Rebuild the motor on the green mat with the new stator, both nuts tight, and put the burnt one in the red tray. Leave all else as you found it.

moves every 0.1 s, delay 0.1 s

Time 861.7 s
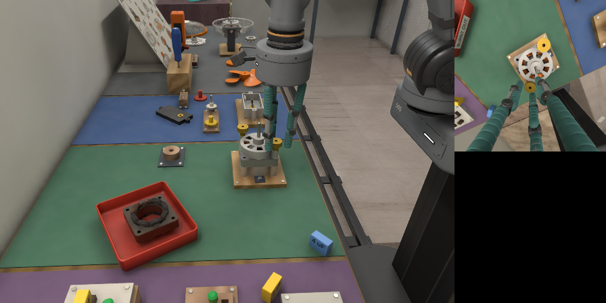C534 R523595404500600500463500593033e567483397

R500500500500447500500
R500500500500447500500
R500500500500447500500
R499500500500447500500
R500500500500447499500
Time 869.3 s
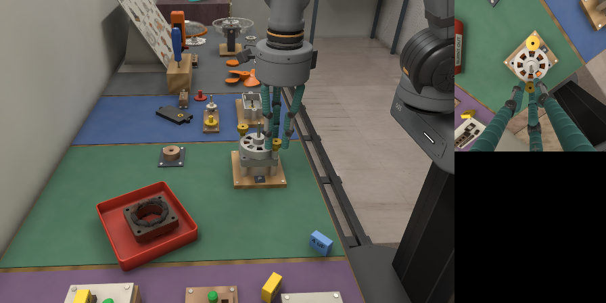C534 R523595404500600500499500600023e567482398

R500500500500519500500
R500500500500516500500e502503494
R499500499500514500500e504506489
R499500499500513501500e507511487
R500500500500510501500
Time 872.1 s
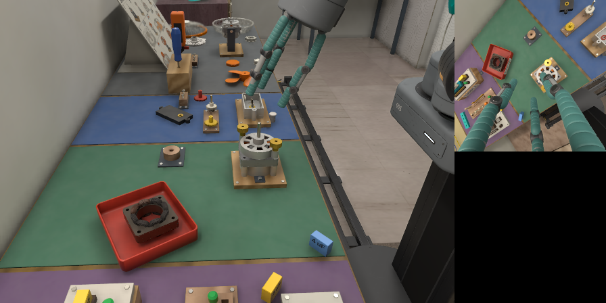C534 R515565402457590495490501599061e599479386

hold
hold
hold
hold
hold
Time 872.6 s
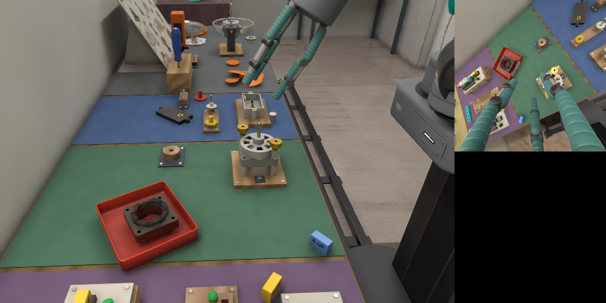C534 R513562402451587491482499598061e601479386

hold
hold
hold
hold
hold
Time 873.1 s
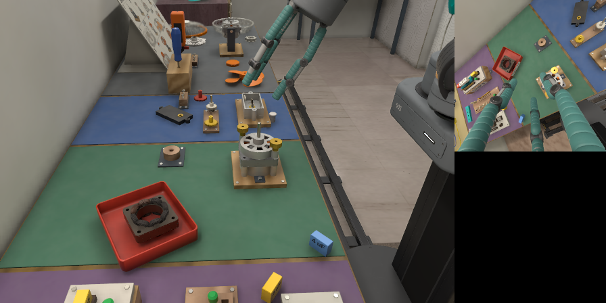C534 R513562402451587491482499598061e601479386

done
